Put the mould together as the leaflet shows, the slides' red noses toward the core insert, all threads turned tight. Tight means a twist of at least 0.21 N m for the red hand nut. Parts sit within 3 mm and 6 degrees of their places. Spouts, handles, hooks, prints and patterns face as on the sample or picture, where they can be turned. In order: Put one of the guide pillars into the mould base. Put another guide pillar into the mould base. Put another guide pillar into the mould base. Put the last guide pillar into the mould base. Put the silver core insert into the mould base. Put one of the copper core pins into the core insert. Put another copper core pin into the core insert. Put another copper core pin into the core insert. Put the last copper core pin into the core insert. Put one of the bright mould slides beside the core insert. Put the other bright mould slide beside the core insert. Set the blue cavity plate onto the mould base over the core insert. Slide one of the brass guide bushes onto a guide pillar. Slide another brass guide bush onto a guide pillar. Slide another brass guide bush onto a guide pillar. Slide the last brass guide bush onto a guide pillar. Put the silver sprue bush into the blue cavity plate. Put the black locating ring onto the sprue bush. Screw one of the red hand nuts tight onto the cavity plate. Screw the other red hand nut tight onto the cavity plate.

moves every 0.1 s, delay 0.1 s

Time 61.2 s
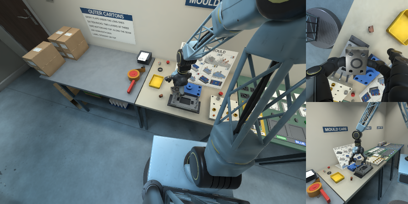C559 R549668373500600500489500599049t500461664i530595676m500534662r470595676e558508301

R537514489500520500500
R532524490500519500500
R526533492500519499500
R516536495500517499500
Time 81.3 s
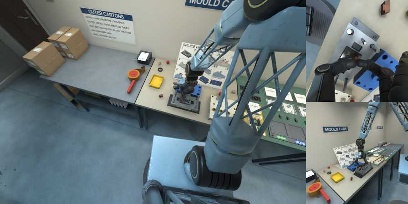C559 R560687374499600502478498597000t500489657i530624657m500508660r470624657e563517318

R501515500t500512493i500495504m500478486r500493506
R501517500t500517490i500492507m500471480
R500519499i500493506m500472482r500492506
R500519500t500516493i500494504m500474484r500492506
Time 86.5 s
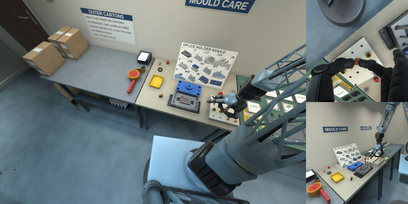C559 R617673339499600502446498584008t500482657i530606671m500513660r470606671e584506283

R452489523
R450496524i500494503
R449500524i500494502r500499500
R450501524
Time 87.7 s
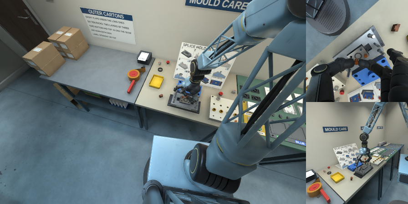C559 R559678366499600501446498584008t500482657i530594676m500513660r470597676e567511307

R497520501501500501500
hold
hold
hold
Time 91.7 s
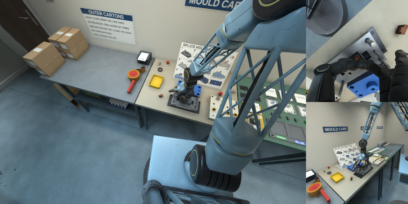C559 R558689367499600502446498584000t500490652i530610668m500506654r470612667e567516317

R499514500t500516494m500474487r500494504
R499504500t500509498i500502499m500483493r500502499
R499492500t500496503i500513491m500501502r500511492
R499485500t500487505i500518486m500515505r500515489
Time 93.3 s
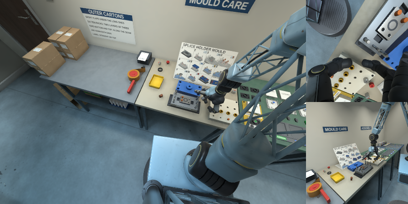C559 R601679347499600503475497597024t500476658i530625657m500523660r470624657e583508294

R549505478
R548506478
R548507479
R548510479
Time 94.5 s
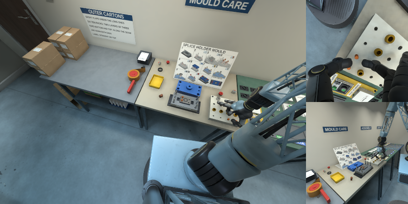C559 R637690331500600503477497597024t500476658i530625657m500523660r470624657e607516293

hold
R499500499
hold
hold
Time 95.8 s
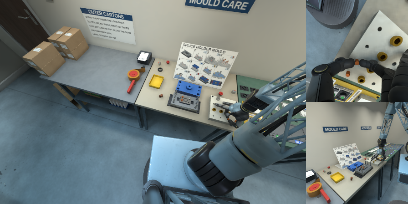C559 R636697331499600503478497598010t500482657i530625657m500515660r470624657e611520297

R500499500t500501499i500496504m500495497r500494505
R500495500t500503498i500492507m500492496r500493506
R500487500i500491507m500493496r500492506
R499479501t500505498i500492507m500493497r500492506
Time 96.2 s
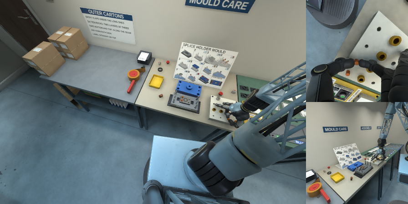C559 R636695331499600503478497598008t500482657i530618663m500514659r470618662e610518295

R496468504500502500500i500492506m500493497r500492506
R492460510500504500500i500492505r500492505
R482461521500505500500i500492505r500492505
R473469532500506500500i500494504r500492505
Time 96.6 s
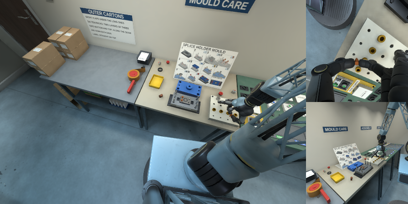C559 R631679337500600503484497599008t500482657i530607670m500514659r470607670e597511289

R466482541499506501500i500493504r500492505
R461492543499507501500t500505498r500492505
R458498541500507501500i500497502r500493504
R454500538501507500500i500497501
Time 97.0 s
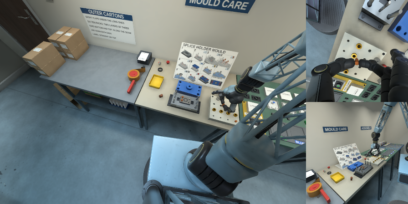C559 R617675352500600502493498600008t500483657i530602674m500514660r470599675e587510294

R451500533501507500500
R448500528500507501500
R446500522500507501500i500497501m500492496r500499500
R444502517501507500500i500496502
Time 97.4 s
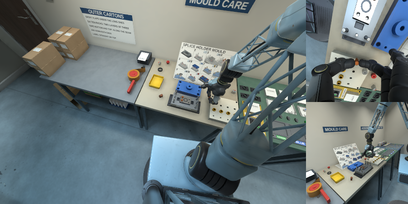C559 R596675364500600502503498600008t500483657i530599675m500514660r470597676e578510301

R444506514501506500500
R446512512500505501500i500497501r500498500
R460521509500504501500
R475526506501504501500
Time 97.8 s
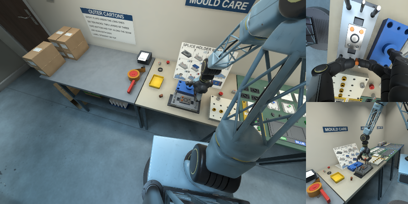C559 R575680370501600502511498599008t500483657i530594676m500514660r470594676e569512308

R489519502
hold
hold
hold
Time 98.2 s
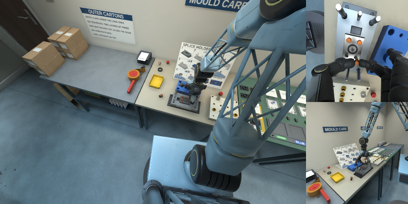C559 R572685370500600503513497599008t500483657i530594676m500514660r470594676e568514313

R501502499498500499500
R501504498497500498500
R500506498497500498500
R500507499
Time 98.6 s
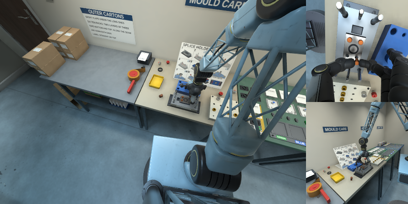C559 R572686369502600500513500599008t500483657i530594676m500514660r470594676e567515315

R500507500
R500505500
R500502500
hold
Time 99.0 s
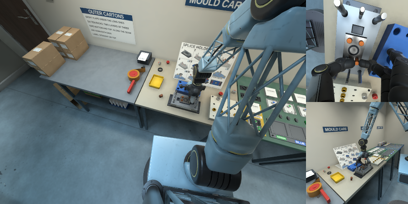C559 R572688369502600499513500599008t500483657i530594676m500514659r470594676e566516317

hold
R500500500t500502499m500496498
R500499500t500500501m500499500
R500498500t500499500m500501500
R500495500
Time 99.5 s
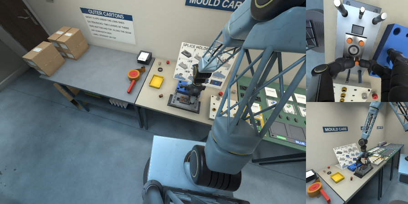C559 R572688369502600499513500599009t500482657i530594676m500515660r470594676e566516316

R500488500t500499499m500501499
R500483500t500498499i500502499m500501499r500502499
R500487499t500497500i500511494m500504500r500511495
Rt500497501i500520489r500520489
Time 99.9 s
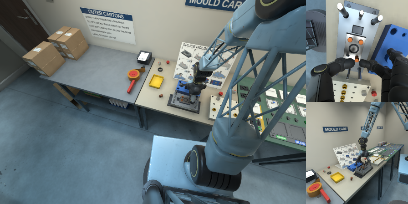C559 R572683370502600500513500599012t500481656i530595676m500516659r470595675e566513312

Ri500520488m500503501
Ri500514491r500515490
Rt500502501i500514490m500499501r500514489
R501501501501499501500t500506500m500495500
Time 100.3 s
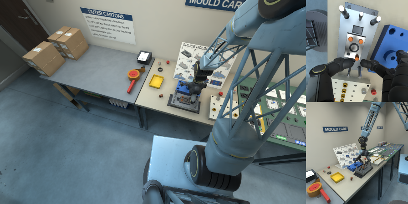C559 R572683369502600500513500599017t500479657i530616664m500519660r470616664e566513312

R502503502502499502500t500505500
R502504501502500502500t500504500m500495500r500503498
R501504500t500503500m500495500
R500503500t500503500m500495500
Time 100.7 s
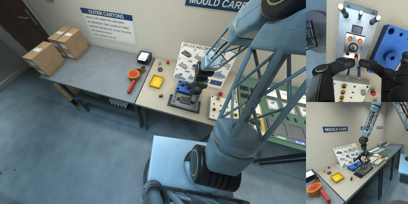C559 R573684370500600502513498599007t500484658i530624657m500514660r470625656e568514312

R500504500t500503500m500495500
R500508500t500504500m500495500
R499513500t500504500
R499515500
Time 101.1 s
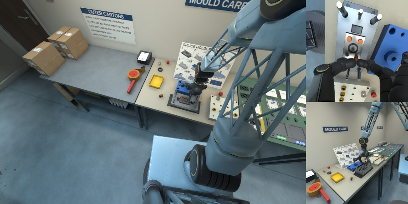C559 R573686370500600502513498599000t500487657i530624657m500508660r470625657e569515315

R499516500t500503501
R499517500t500501500i500499501m500495499r500499501
R499521500t500508496i500494505m500484492r500496503
Rt500514493i500493506m500474485r500493506
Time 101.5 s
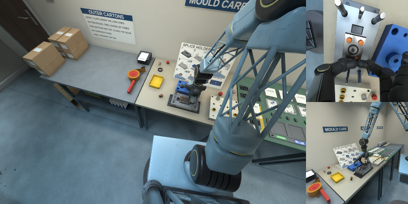C559 R573689371500600502513498599000t500489654i530624657m500508656r470625657e569517318

R499519500t500515494i500492506m500473485r500492506
Ri500492506r500492506
Ri500492506r500492506
R499515500i500493505m500474486r500494505
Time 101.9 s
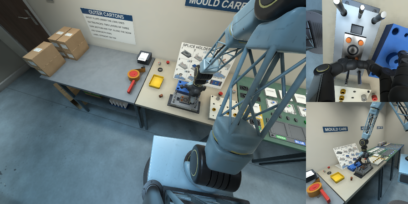C559 R573689371500600502513498599000t500490651i530615665m500507654r470615665e569517318

R499505500t500508499i500499500m500483493r500499500
R499493500t500495504i500508494m500501502r500508494
R499485500t500486506i500514489m500514505r500511491
R502480498500499500500t500486505i500511491m500516503r500512491
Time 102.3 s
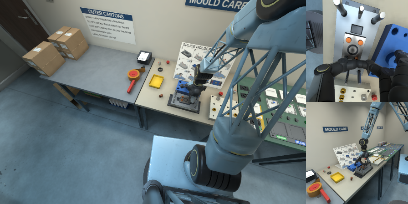C559 R572687370500600502513498599000t500488654i530615665m500507657r470616664e568515313

R514477492500498500500t500489503i500507494m500513503
R528478485500497500500t500495501
R542486477500495500500
R550497472500494500500m500501500
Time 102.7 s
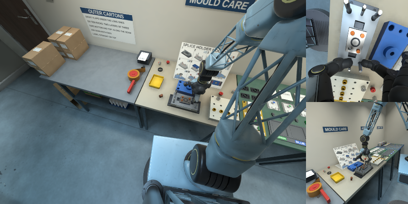C559 R580678366500600502509498600022t500476658i530624657m500522660r470624657e572510303

R554504471500493500500e521498488
R555507469500493500500e516500494
R555508469500493499500e513502498
R557509468500492499500e513504502
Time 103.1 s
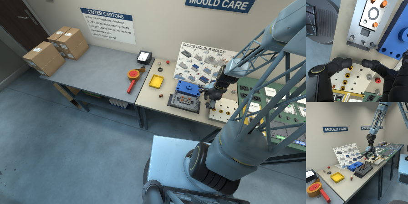C559 R602679353499600503499497600024t500475658i530625657m500522660r470625657e580510299

R559509467500492499500e515505505
R560508467500492499500e517507507
R560509467499492499500e519509509
R560512467499492499500e522512513
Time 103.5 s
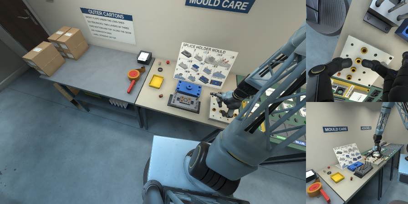C559 R627683340499600503488497599024t500475658i530625657m500522660r470625657e588513301

R555515470500493499500e525514515
R543518476500495499500e528515512
R528518484500496499500
R513511493
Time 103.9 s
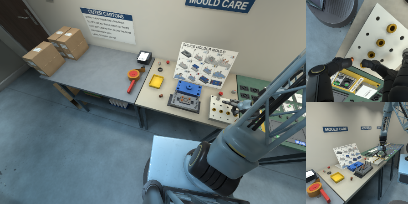C559 R648690328498600503479496598024t500475658i530625657m500522660r470625657e600518305

R503503498
R499500501
hold
R500503500t500503500m500498500
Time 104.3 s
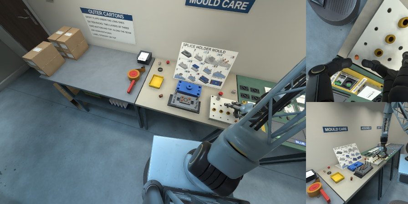C559 R649691328499600503478497597024t500475658i530625657m500522660r470625657e601519305

R498510500499500499500t500506500m500495500
R497516501
R497516501m500495500
R499510500t500503500m500495500
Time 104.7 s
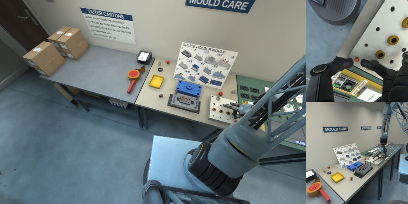C559 R648696328500600502478498597015t500480658i530625657m500518660r470625657e604522308

Rt500498500m500495500
Rm500495500
Rt500499500i500499501m500498499r500499501
R500501500t500503499i500495504m500496498r500494505
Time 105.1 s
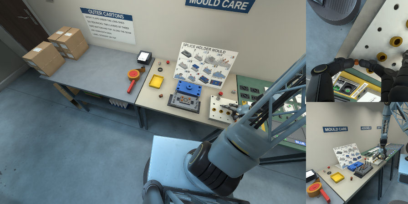C559 R648697328500600502478498597010t500480657i530625657m500514660r470625657e605522309

R500498499t500505498i500493506m500494496r500493506
R500493500i500492506r500493506
R500486500t500506498i500492506m500493496r500492506
R499478501500502500500i500492506m500493497r500492506
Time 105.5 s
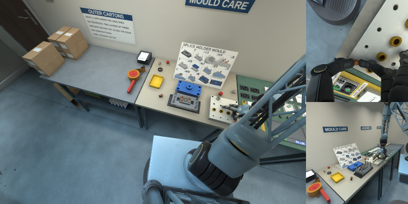C559 R648695328500600502478498597008t500482657i530617663m500513659r470618663e602520307

R495468502500507500500i500492505r500492506
R488463505500512500500i500492505r500492505
R476465511500516500500i500492505m500492496r500492505e462479481
R467472515500518500500i500492504e467482480
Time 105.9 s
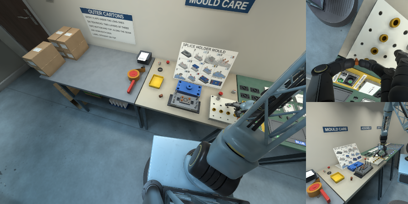C559 R645682329500600503490497599008t500482657i530608669m500514660r470608670e589513301

R462482517500519500500i500492504r500494503e470487487
R460490518500519500500i500493504
R460497518500518501500r500496502
R462499518500518501500t500504498i500496503r500495502
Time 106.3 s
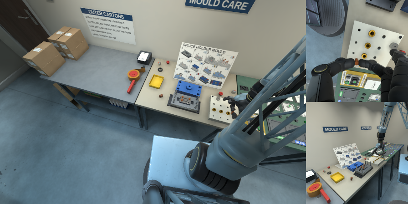C559 R629675336502600503517497599008t500482657i530599674m500514660r470601674e577509297

R463500517500519501500
R463500517500519500500
R462500516500518500500i500498501r500497501
R463501516500518501500
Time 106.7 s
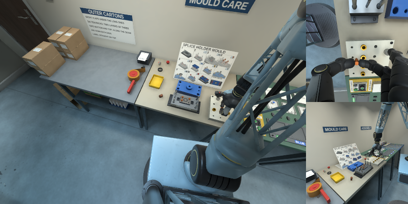C559 R613675343502600502543497590008t500482657i530596676m500514660r470596675e567508299

R463501516501518501500
R463500517501518501500
R461500517500518501500
R461500518500519500500
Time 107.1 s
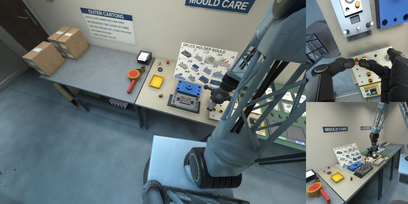C559 R598675350502600502565497576008t500482657i530595676m500514660r470594676e557508301

R460502518500519500500
R459504518501518500500
R458509519501518501500
R460515518500517501500
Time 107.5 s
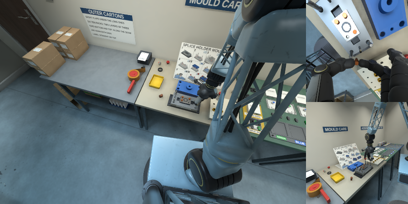C559 R581677358503600502583496556008t500482657i530595676m500514660r470594676e546510305

R471522513500515501500e475515525
R483523507500511501500e484515524
R493515503e495508514
R499505501501501500500e501502504
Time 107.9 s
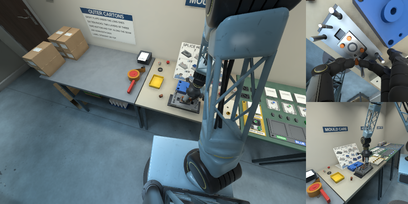C559 R570685362503600500592497539008t500482657i530595676m500514660r470594676e538516313

R501499500501500500500e502499499
R500499499e502499499
Re501499499
hold
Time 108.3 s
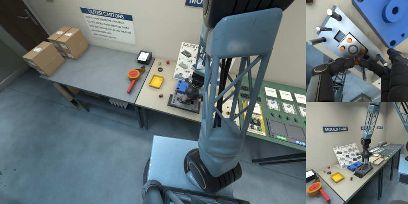C559 R570686362503600501592497538008t500482657i530595676m500514660r470594676e539516313

hold
R500501500498500500500
R500502500496500500500
R499504501
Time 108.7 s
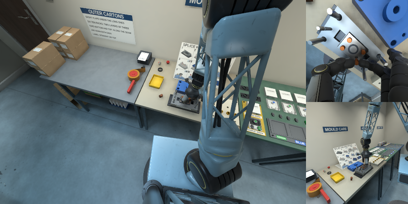C559 R570686362503600498592498539008t500482657i530595676m500514660r470594676e537516314

R500506500
R501506500
R500505500
hold
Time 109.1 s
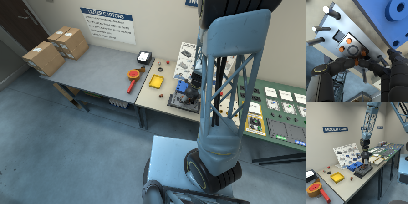C559 R570688363503600497592498539007t500483656i530595676m500513659r470594676e537518317

hold
hold
R500501500t500502500m500496499
R500500500t500501500m500499500
R500499500t500499500m500501500
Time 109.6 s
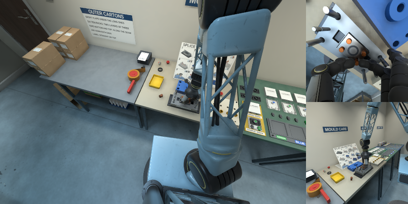C559 R570688363503600497592498539008t500482656i530595676m500514660r470594676e537518317

R500496499
R500489499t500499500
R500483500t500498499m500501499
R500487500t500497500i500504498m500503500r500504498
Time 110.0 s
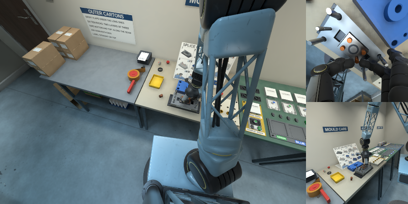C559 R570684362503600498592498539010t500481656i530595676m500515659r470594676e537516313

Rt500498501i500516491r500515492
R500500500i500522486m500503501r500517491
Rt500499501i500521486r500521487
Rt500502501i500517487m500499501r500519487
